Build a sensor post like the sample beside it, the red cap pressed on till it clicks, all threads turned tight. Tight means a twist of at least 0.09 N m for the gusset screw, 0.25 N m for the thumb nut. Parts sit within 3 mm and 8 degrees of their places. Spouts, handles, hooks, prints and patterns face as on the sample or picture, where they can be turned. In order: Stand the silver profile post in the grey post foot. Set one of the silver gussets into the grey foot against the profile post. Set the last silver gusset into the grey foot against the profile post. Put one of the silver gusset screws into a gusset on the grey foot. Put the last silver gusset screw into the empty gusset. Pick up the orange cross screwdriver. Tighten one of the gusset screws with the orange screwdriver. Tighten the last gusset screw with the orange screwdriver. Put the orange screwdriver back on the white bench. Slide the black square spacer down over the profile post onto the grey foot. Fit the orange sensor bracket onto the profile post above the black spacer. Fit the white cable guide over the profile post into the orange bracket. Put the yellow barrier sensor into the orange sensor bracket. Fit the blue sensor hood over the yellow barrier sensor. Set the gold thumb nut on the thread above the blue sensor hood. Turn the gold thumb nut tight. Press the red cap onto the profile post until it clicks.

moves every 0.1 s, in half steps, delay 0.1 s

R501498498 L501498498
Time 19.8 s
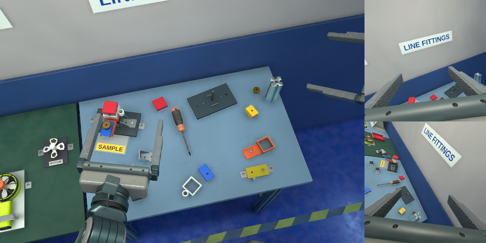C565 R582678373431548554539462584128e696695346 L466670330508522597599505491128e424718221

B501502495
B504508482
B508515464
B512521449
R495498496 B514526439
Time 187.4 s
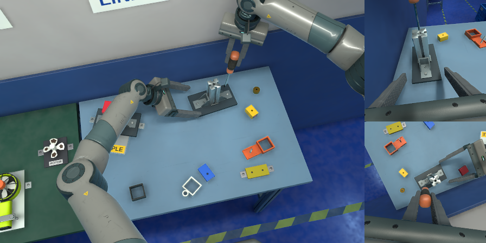C565 R534722407488599497405490529027e609668358 L502768396570567524533500406105e433702300

R468422464490476539500 L449386446492500495500
R459446449490476539500 L447388434491500493500
R443470432487474543500 L444390424487500491500
R438492423490474541500 L442390419487500491500
R433510412490474541500 L443392415485500490500
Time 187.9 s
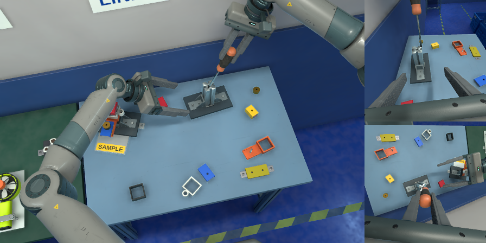C565 R527710398464592486407466514027e617668358 L491746384572566521534493406105e419691290

R428522406490474541500 L443392417487500491500
R424528399490474541500 L445392418487500491500e448448440
R423532397490476541500 L445392418487500491500
R423534395490476541500 L451394416485500490500
R426532400490476539500 L460404419485500490500
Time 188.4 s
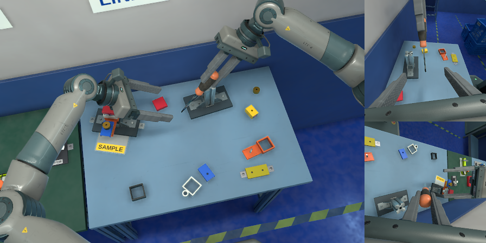C565 R511715380444578472419442502027e620684356 L480725368576563516534483407105e406680276

R437528411490478535500 L496444439
R451520430493482527500 L532488467492502495500
R470512457494490517500 L550518487
R488506479 L546526499
L532518501
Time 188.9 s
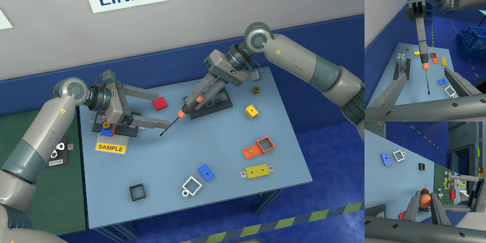C565 R500720365434564461432427496027e617699352 L481718360579561512533476409105e402676270

R501498494
L508502497
hold
hold
hold
hold
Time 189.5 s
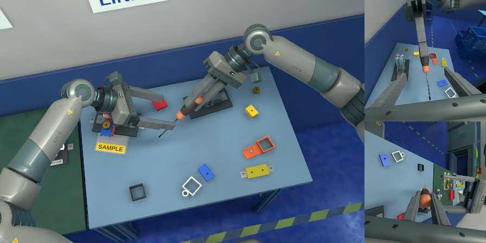C565 R500721365434563460432426496027e617700351 L483720360579561512532476409105e403678271

hold
hold
L504500498
hold
hold
L502498498
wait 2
L518506498500500500460
L534516500502500500460
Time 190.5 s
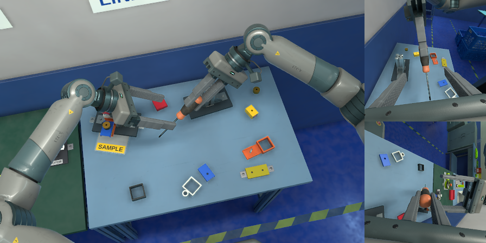C565 R500721365434563460432427496027e617700351 L484720360579561512532476409105e403678271

L546524503502500500460
L548528503502500500475
L546530505500500500500
L544528505
L532520501
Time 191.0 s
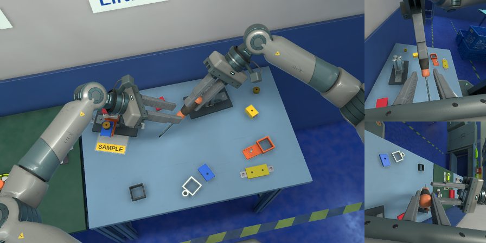C565 R500721365434563460432427496027e617700351 L491725361579560512532476408044e405681274

hold
hold
hold
hold
L502498498500500500460
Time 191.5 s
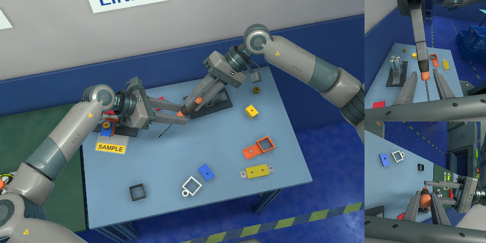C565 R500721365434563460432427496027e617700351 L495728361579560512532476408044e406682275

L502498500500500500460
L502498498500500500468
hold
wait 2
R502498498500500500520
hold
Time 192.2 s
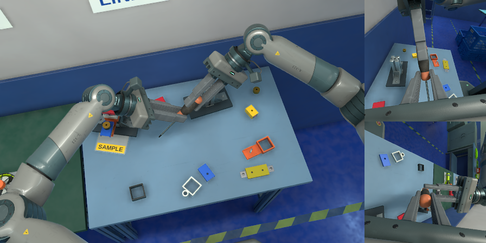C565 R500721365434563460432427496027e617700351 L494728361579560512532476409025e406682275

hold
hold
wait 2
R527474513
R552452526
R572432540
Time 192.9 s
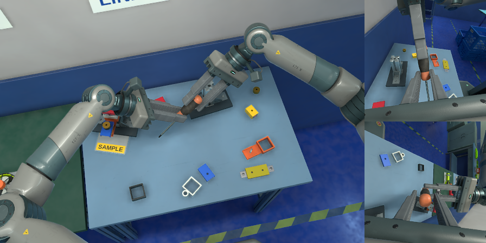C565 R501719366434563460432427496047e617700351 L494728361579560512532476409025e406682275

R576430540 L504498500e502494504
R557446530 L504506502498494504500
L501516506495486508500
R514488503500498500500 L501532510491474511500
L500542514489466513500
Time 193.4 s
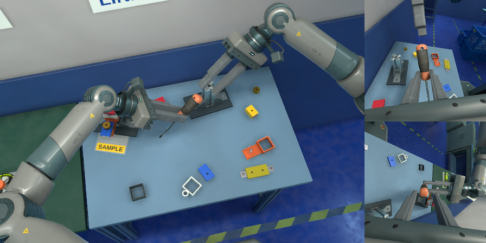C565 R512709372434563460432427496047e624693353 L495730362577562514537475410025e406681275

L500548516486460515500
L502550518484458516500
L502550518484456518500
L500552518484456518500
L500552516484456518500
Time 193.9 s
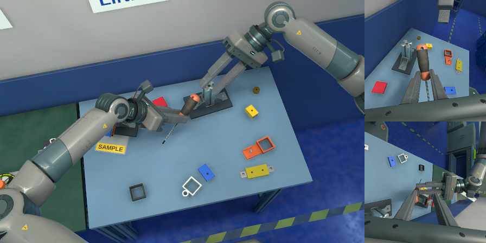C565 R512709372434563460432427496047e624693353 L494740366564572527562472427025e406678276

L498552516484456516500
L498552516484456516500
L499550514484456516500
L499550514484454518500e531496548
L499550514484454518500e533496550
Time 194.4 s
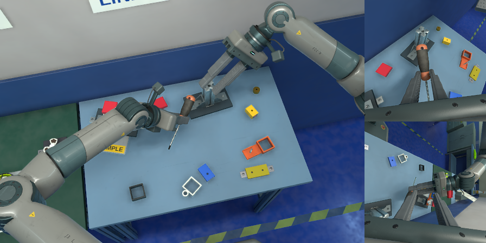C565 R512709372434563460432427496047e624693353 L494751369546582535584474452025e409675282

L499550514484454518500
L499552514484456518500
L497550514486456517500
L497552512486456517500
L495550510486454519500
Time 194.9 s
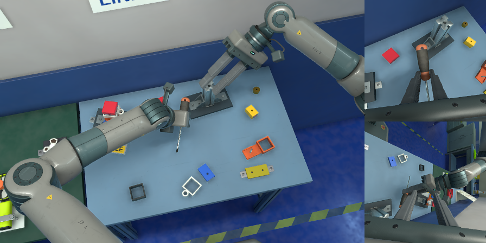C565 R513709372434563460432427496047e624693353 L493761372524590536597481483025e416676292

L497550510484454518500
L497550508484456518500
L498550504484456518500
L496550500484456518500e563522551
L494546497486458517500e561520547
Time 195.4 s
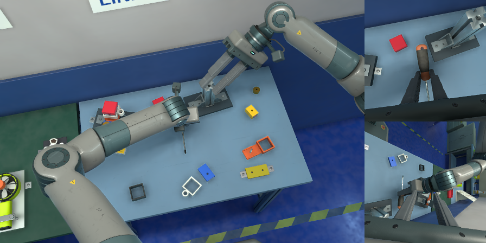C565 R513709372434563460432427496047e624693353 L492772374503596529599493515025e426681302

L494534495489470513500
hold
hold
L500500496500498500500
hold
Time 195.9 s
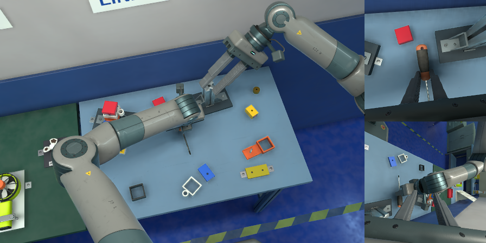C565 R513709372434563460432427496047e624693353 L491778374492597523595501531025e434684308

hold
hold
L502502498
L502506498
L500510498
L500510498
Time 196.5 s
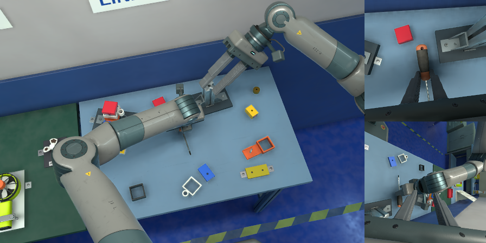C565 R513709372434563460432427496047e624693353 L491778374492597523595500531025e434684308

hold
L500504498
L500498498
hold
hold
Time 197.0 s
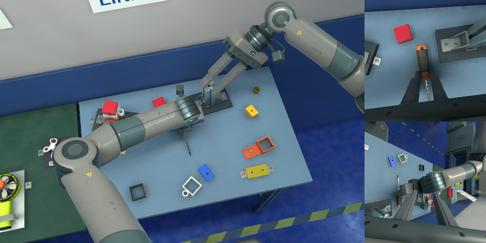C565 R513709372434563460432427496047e624693353 L491779374492597524595500531025e434685307

hold
hold
hold
L500498498500500500518
hold
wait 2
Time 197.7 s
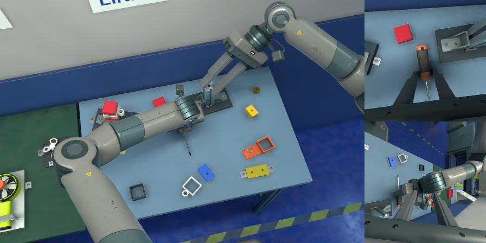C565 R513709372434563460432427496047e624693353 L491779374492597523595500531043e434685307

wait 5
L500498500
hold
hold
L500498498
hold
hold
R500498498500500500517 L500480498
L500458498
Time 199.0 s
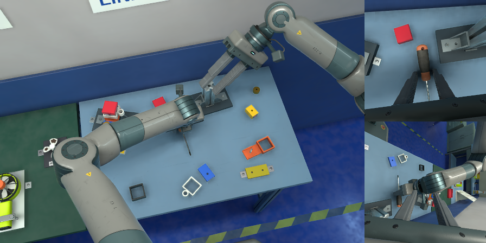C565 R513709372434563460432427496047e624693353 L491779374492597523595500531043e434685307

L500426498
L500404498
R502498496 L492390497500502500500
L480384498502506500500e469432487
L454392497506514499500
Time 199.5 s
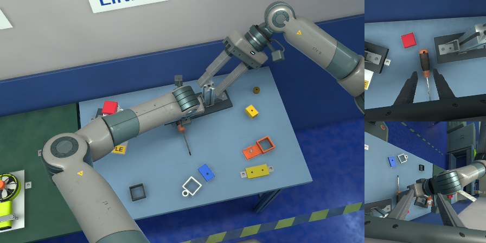C565 R513709372434563460432427496064e624693353 L490764374492597524595500530043e431678307

R498500496 L428404496510524499500
R488508485496506498500 L402424495512532497500
R473522471490514495500 L384440496517538496500
R455542453483524490500 L372456496519540496500e408482387
R440558439477532485500 L368466494519544496500e412488380
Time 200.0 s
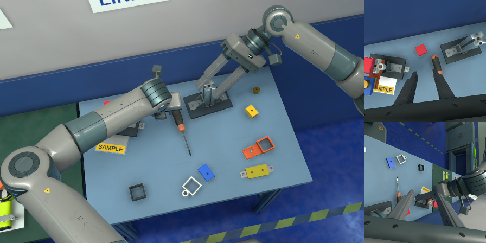C565 R510711370433563461431428501064e624694353 L474747374499595532599497512043e417667295

R431568428474536483500 L366470494521544496500e424490383
R426570424472538483500 L364472493521544496500
R426572422472540483500 L364474493521544496500
R426572424471540485500 L364472493521544496500
R426572422471540485500 L366472494521544496500
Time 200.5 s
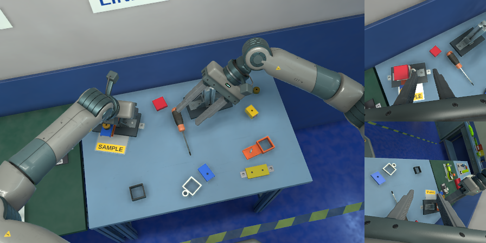C565 R496725356432565466427439531064e620702350 L447742373514590542598494481043e402665271

R428572424471540485500 L366472494521546496500
R428572422470540483500 L366474492521546496500
R428574422470540483500 L366472492523546496500
R426572422470540483500 L366472492523544496500
R426572422472540483500 L370472492523544496500
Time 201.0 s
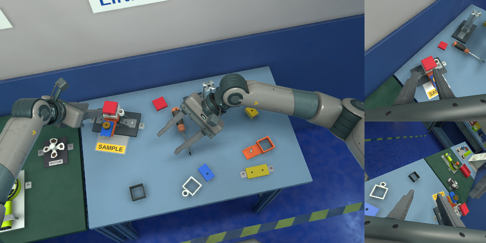C565 R481740341431567472434457561064e611710346 L419737372531583547587495451043e396668256

R428572424472540483500 L390474492518538498500
R428574422472540483500 L414480493516532498500
R428574424472540483500 L450486495
R428572422472540483500
R428572422472540483500 L492494497
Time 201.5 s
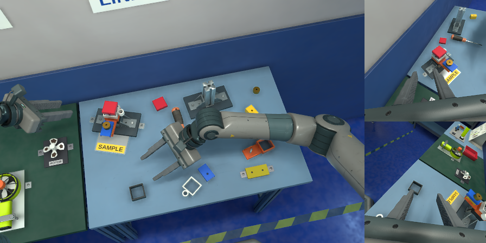C565 R466755326432570477450479584064e597720339 L400734371543577547574499433043e397672257

R432570424474540483500
R448564442477534485500
R468552462483526490500
R486534482488516495500 L504498498
R497518492
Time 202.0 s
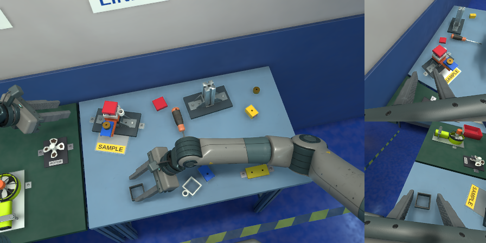C565 R454768314435573481470498595064e583728328 L399733370543577547574500433043e397672257

R500506496
R500502498500502500500
hold
R502498498
hold
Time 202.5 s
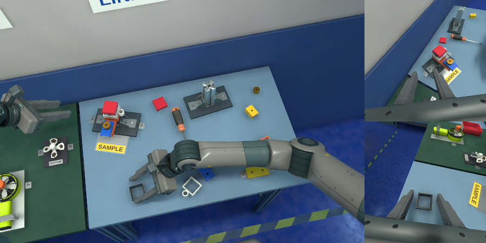C565 R454770314435573481472500596064e582730327 L400734370543577547574500433043e397672257

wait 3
L504496498
hold
hold
R500514498
R500532498500498500500
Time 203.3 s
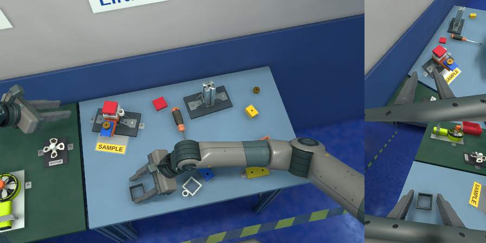C565 R454770314435573481472500596064e583730327 L400733370543577547574500433043e397672257

R500544498
R500542500
R502530500
hold
hold
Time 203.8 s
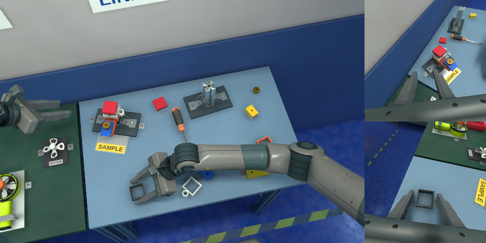C565 R453778314435573480471500596064e582732324 L400733370543577547574500433043e397672257

hold
hold
R502498498500500500477
hold
hold
hold
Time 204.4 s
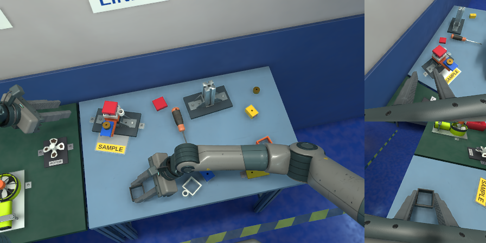C565 R453778314435573480471500596046e582733324 L400733370543577547574500433043e397672257

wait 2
R502484498
R504466500e496492504
R515444514
R527432533
R547432563
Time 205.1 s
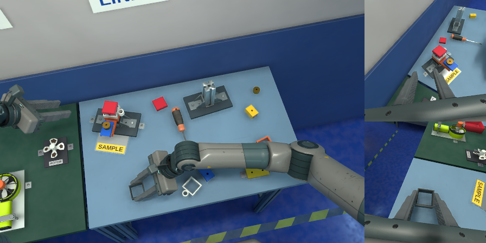C565 R454773315435574481471500596046e583732325 L400733370543577547574500433043e397672257

R565438587500498500500 L504496498
R579446605
R585448612
R586448614
R586448614500498500500
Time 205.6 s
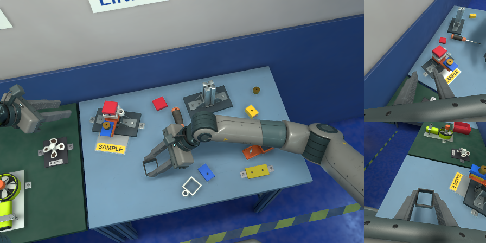C565 R467762333435574480471500596046e594725335 L400733371543577547574500433043e397672257

R584448616
R584450616
R586450616
R586452616
R586452614500498500500
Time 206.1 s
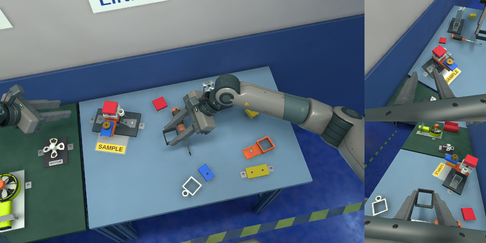C565 R484752357435574480470500595046e607716343 L400733370543577547574500433043e397672257

R586450614
R586450616
R586450616
R584450616
R584452614
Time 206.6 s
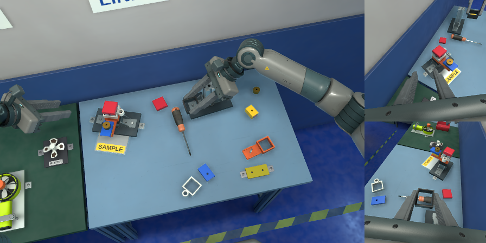C565 R501743380436573479469501595046e615706348 L400733370543577547574500433043e397672257

R579464605500498500500
R571480590
R548510561
R527530533
R511534509
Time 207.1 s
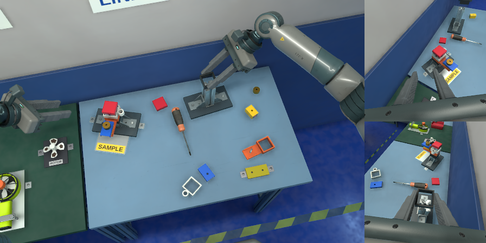C565 R514739399436573478468501595046e616698352 L400733370543577547574500433043e397672257

R506522501
R504510498
hold
hold
hold
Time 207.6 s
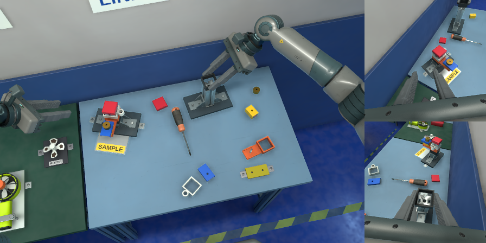C565 R515743400436573478468501595046e616699351 L400733370543577547574500433043e397672257

hold
R502500498
R502502498502500500500
R502506498
R502508498
R502510498
R502510498500500498500
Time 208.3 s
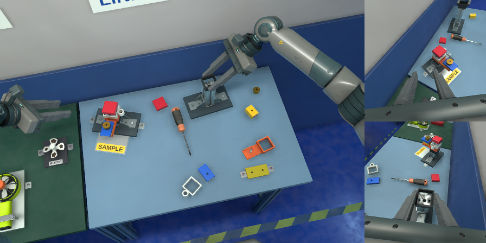C565 R515745400436574479468500595046e616700351 L400733370543577547574500433043e397672257

R502512498
R502510498
R502510498
R502510498
R502508498
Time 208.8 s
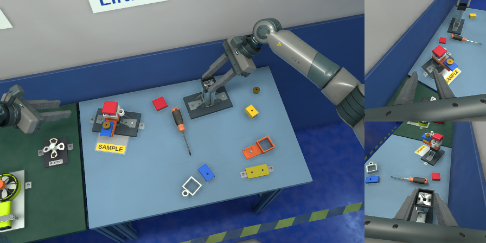C565 R515747400437574478468500595046e615700351 L400733370543577547574500433043e397672257

hold
hold
hold
hold
R504512498
R504524498
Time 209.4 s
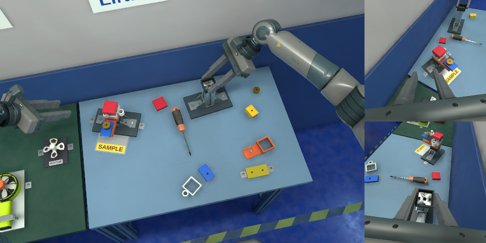C565 R515748400437574478468500595046e615701351 L400733370543577547574500433043e397672257

R502536498
R502540496
R502540496
R502540496
R502540498
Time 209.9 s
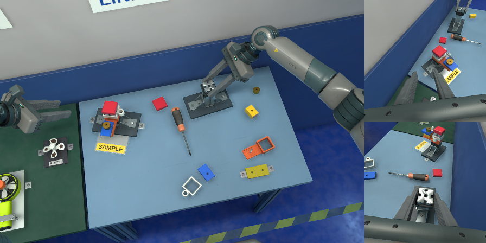C565 R515756400437574478468500595046e614704350 L400733370543577547574500433043e397672257

R502540498
R502538498
R504536498
R502528498502500500500
R502522498
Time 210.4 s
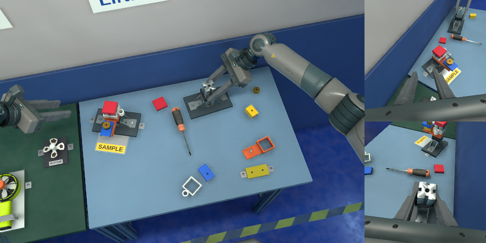C565 R515764400437574478468500595046e612707348 L400733370543577547574500433043e397672257

R502512498
hold
hold
hold
R502500496500500500510
hold
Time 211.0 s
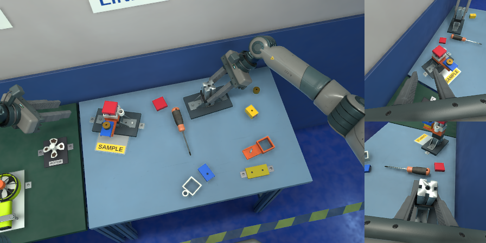C565 R515766400436574479468500595046e611708348 L400733370543577547574500433043e397672257

hold
hold
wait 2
R502478498 L527500495500502502521
R502456498 L553506494500504502500
R502426498 L590512490498506502500e497494490
